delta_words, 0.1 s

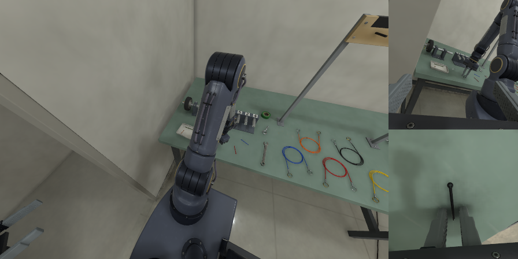R 131 695 413, -15 98 -9, 52 0 -85, 16. L -434 427 21, 62 7 78, 75 -35 -57, 110. Camera 1509, 0 80 60, 100 0 0

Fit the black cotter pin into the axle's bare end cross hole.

R right 1 up 2 away 1 L right 0 tipaway 0
